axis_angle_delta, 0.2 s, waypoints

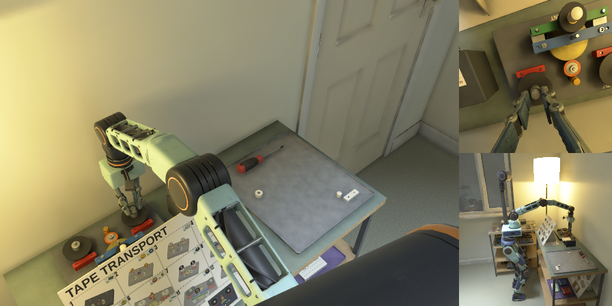R 704 -32 107, 1 0 -100, 2 100 0, 23. Base. Camera -61 260 1056, 55 -47 -70, -65 -76 0

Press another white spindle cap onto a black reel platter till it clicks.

position: 0.0 0.0 0.9; rotation: 0.54 -0.84 0.01 0.2; gripper: 0.0
base: 0.0 0.0 0.0
